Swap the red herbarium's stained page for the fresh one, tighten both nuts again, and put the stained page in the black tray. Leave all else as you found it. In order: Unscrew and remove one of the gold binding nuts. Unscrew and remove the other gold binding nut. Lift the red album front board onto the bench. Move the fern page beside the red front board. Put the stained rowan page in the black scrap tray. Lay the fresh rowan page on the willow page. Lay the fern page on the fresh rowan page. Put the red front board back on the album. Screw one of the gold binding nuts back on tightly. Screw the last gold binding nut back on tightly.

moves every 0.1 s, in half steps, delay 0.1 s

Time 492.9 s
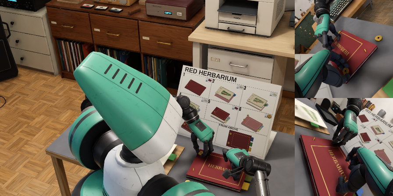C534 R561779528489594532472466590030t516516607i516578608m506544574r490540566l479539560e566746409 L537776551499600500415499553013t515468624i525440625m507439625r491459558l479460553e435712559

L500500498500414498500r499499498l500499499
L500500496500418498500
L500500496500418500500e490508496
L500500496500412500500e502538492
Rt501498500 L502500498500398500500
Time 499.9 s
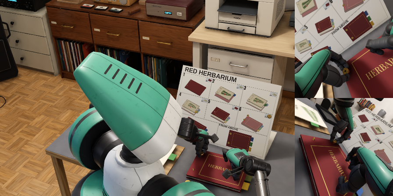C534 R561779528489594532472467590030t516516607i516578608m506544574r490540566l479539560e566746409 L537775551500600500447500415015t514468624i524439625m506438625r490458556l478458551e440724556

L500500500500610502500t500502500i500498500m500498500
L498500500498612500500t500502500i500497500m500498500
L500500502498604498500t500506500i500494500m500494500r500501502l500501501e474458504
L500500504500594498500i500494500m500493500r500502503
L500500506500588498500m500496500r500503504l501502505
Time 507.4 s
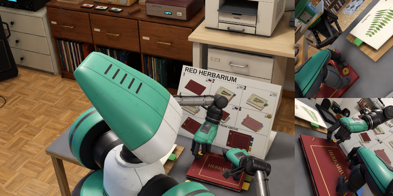C534 R561779528489594532473467590030t516516607i516578608m506544574r490540566l479539560e566746409 L537775551500600500564500577025t515473624i524434626m507433625r490460566l479460559e476716555

L500500502500490500500t500496500i500506500m500505500
L500500500500490500500t500498499i500502499m500502499
L500500500500490500500t501491497i499505498m499506498r500500497l500500498
L500500502500464500500t502487496i499505498m499506497
L500500502500424500500r500500497l501500497
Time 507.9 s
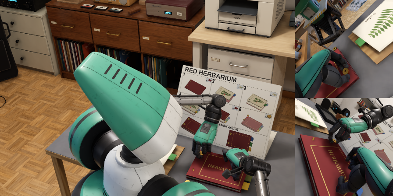C534 R561779528489594532473467590030t516516607i516578608m506544574r490540566l479539560e566746409 L537775551500600500556500583015t515469624i524439625m506438625r490460565l479460558e473716555

L500500500500396500500t502487496i499506498m500507497r500500497
L498500500500386500500t502486496i499507498r500500497l501499498e400498518
L498500500498384498500t502484495i499508498m500509497r500500497l500500498
L500500500498384498500t502482494i498509497m500509496r500500497l500500498
L500498500498384498500l500500498
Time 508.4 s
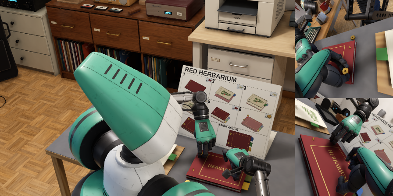C534 R561779528489594532472467590030t516516607i516578608m506544574r490540566l479539560e566746409 L537775551500600500468499595014t515468624i524439625m506439625r490460560l479460555e450716559

L500500500500384498500r500499497l500499498e402466496
L498500500500390498500l500499498
L498498500500402498500
L500500498498412498500
L500500498498416498500r499499499l500499499
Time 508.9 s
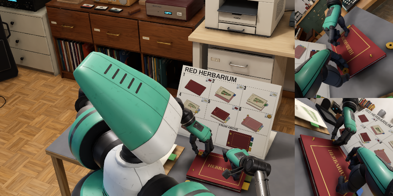C534 R561779528489594532473466590030t516516607i516578608m506544574r490540566l479539560e566746409 L536775551499600500404499529014t515467624i523439625m507438625r490459557l478459552e432709558

L500500496500418500500
L500500496500416500500e496530492
L502500498502404500500i499509497m499510496r500498499
L502500498502392500500e536562494
L502498500502384500500
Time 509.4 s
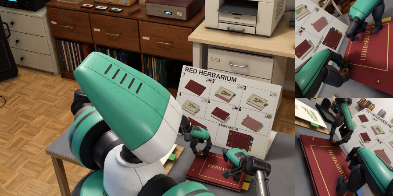C534 R561779528489594532472467590030t516516607i516578608m506544574r490540566l479539560e566746409 L536776551499600499412499453013t514467624i524439625m506438625r490458556l478458551e433716557

L502498500502394500500
L502498500502434500500
L502498500502474500500
hold
Lt502488496i499506498m500507497
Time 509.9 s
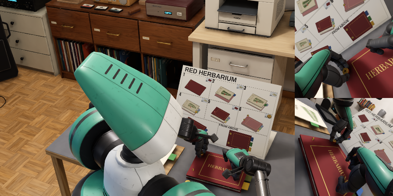C534 R561779528489594532472467590030t516516607i516578608m506544574r490540566l479539560e566746409 L536775551501600500454500411013t515467624i524439625m506439625r490457556l478458551e443726555

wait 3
L502498500
hold
Rt500499499
hold
Lt503488497m500506498
L502498500500502500500t501494498i499503499m500503499
L502498500500506500500t499500500i500499500m500500499
L502498500500534500500t500501500m500499500
Rt500498500 L500500500500576502500t500501500i500498500m500498500
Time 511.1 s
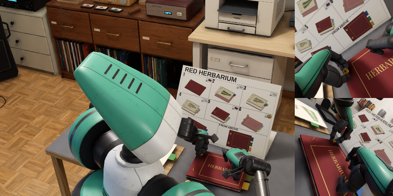C534 R561779528489594531473467590029t516516607i516578608m506544574r490540566l479539560e566746409 L537775551500600500450500413016t514469624i524438625m506438625r490457556l478458551e441724556

L498500500500606502500t500502500i500497500m500498500
L496500500498614500500t500503500i500496500m500497500
L498500500498608498500t500505500i500494500m500495500r500501502l500501501e464448504
L500500502498596498500r500502506l501502505
L502498506500588498500r500502504l500502504
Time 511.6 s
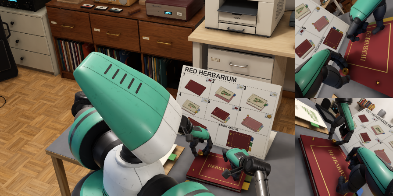C534 R561779528489594532473467590030t515516607i516578608m506544574r490540566l479539560e566746409 L536775550499600501401499485026t515474624i524433625m506433625r490458557l478459551e430712557

Rt501499500 L500500504498588498500r500503504l501502506
L502500502498590500500r500502504
L502500502498594500500l501500504
L502502500498604500500l500500502
L502500500500612500500r500499502
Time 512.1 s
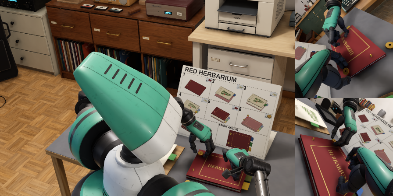C534 R561779528489594532473467590030t516516607i516578608m506544574r490540566l479539560e566746409 L536775551500600500420500561029t515476624i524431625m506431625r490461564l479461559e439716558

L502500500500618500500e604524502
L502500500500618502500
L502502500500618504500e614498492
L500502500502618504500
L500500502502620502500
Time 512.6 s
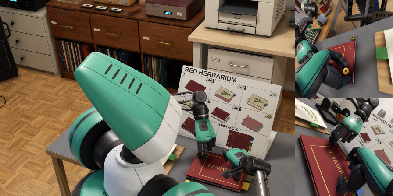C534 R561779528489594532473467590030t516516607i516578608m506544574r490540566l479539560e566746409 L537775551501600500511500599029t515476624i524431625m506431625r490460566l478461559e466719557

L500500500502606502500e580476486
L500498500502564504500
hold
hold
hold
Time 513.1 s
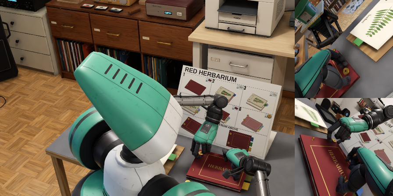C534 R561779528489594532473467590030t516516607i516578608m506544574r490540566l479539560e566746409 L537775551500600500565500576029t515476624i524431625m506431625r490460566l478461559e476716554

hold
hold
L500502502
hold
hold
hold
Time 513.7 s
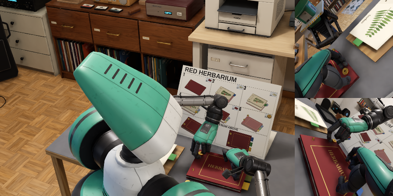C534 R561779528489594532472467590030t516516607i516578608m506544574r490540566l479539560e566746409 L537775551500600500565500576029t515476624i524431625m506431625r490460566l478461559e476716554

L500500498500496500500t500496500i500503500m500504500
L500500498500492500500t500491500i500508500m500505500
L500500500500490500500t500496500i500509500
L500500500500490500500t500496500i500504500m500505500
Rt501498499 L500500500500490500500t500502500i500503500m500505500
L500500500500484500500t501498500i499501500m500501500
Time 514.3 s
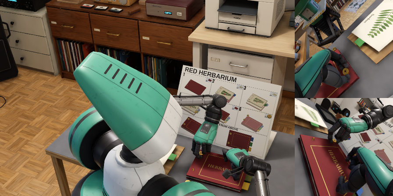C534 R561779528489594532473467590030t516516607i516578608m506544574r490540566l479539560e566746409 L536775551500600500559500581018t515471625i524438625m506437625r490460566l478461559e474716555

L500502500500450500500t501493498i499503499m500501499r500500499l501499499
L500502500500412500500t501490497i499504498m500502498r500500497l501500497e434502518
L500500502498390498500t501489497i499505498m500503498
L500500500498384498500t502489497i499506498m499504498r500500497l501500497
L500498500498384498500t502487496i499506498m499505498r500500497l501500497
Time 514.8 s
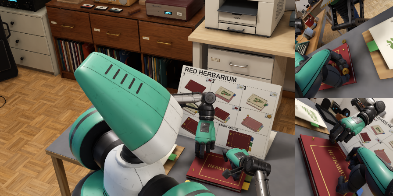C534 R561779528489594531472467590030t516516607i516578608m506544574r490540566l479539560e566746409 L537775551500600501500499600015t514469624i524439625m507438624r490460563l479461557e458717559

L500498500498384498500t503486496i499508498m499506498e390478504
L500498500500384498500t503484495r500500497l500500498
Rt501498500 L500498498500386498500t503483494i498509497m500507497r500499497l500500498
L500500498500396498500i498511497m500508497
L500500498498406498500t503483495l500499498
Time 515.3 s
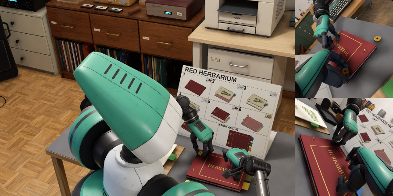C534 R561779528489594532472467590030t516516607i516578608m506544574r490540566l479539560e566746409 L536775551499600501415499553013t514467624i524440625m506439624r490460558l479461553e435711559

L500500498498414498500r499499498
L500500496500416498500
L500500496500418500500e488512494
L500500496500412500500r500498499l500499499e502538492
L500500498500398500500
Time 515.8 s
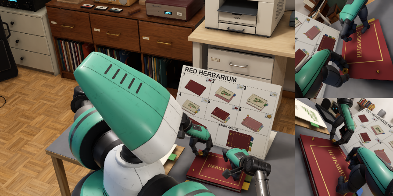C534 R561779528489594532472467590030t516516607i516578608m506544574r490540566l479539560e566746409 L536775551499600499402499480013t514467624i524440626m506438625r490459556l479460552e430712557

L502500498502388500500
L504500498502384500500
L502500498502408500500
Rt501499499 L502498498502450500500
hold
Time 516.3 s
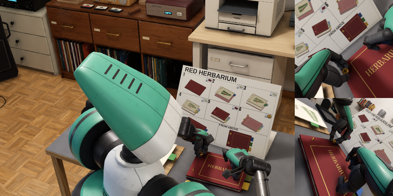C534 R561779528489594532472467590030t516516607i516578608m506544574r490540566l479539560e566746409 L536775551501600499452500412013t514467624i524440626m506438625r490457556l478459551e442725555

hold
hold
L502500500500504502500t502491497i498506498m500505498
Rt500499500 L502500500500516502500t500501500i500501500m500501500
L500500500500552500500i500499500m500499500
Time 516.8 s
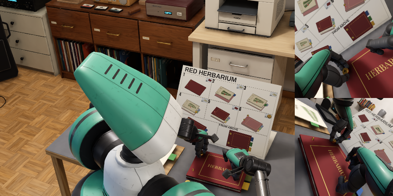C534 R561779528489594531472467590029t516516607i516578608m506544574r490540566l479539560e566746409 L536775551500600500453500412014t514468624i524440626m506438625r490457556l478459551e442725556

L500500498500590500500t500501500i500498500m500498500
L498500498500610500500t500501500i500497500m500497500
L498500500498614500500t500502500i500497500m500497500
L498500504498604498500t500506500i500492500m500493500r500501504l500500502e472458502
L500498506500594498500t501505500i500494500m501493500l500501503
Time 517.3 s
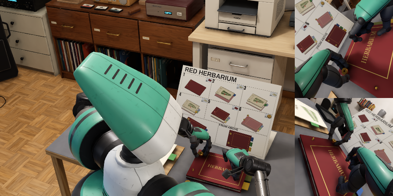C534 R561779528489594532472467590030t516516607i516578608m506544574r490540566l479539560e566746409 L536776550498600500403498475021t514471624i524436626m506434625r490457556l478459551e430713557

L500498506500588498500t501504500m501497500r500502507l501502506
L502500504500588498500l500501504
L502500502498590498500i499500500m500502500r500500503l500500503
L502500500498598500500r500500502l500500502
L502500502500608500500r500500502e578528508
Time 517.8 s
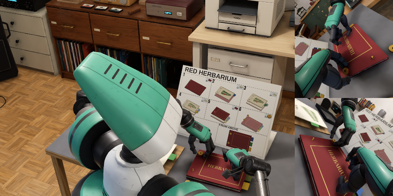C534 R561779528489594532472467590030t516516607i516578608m506544574r490540566l479539560e566746409 L536775551500600500414500551030t515476624i524431626m506430625r490459563l478460557e437716558

Rt501498500 L502500500500616500500l501500502
L502500500500618502500r500500502
L502500500500618502500e616508496
L502500500500618502500l500501501
L502498502502618502500
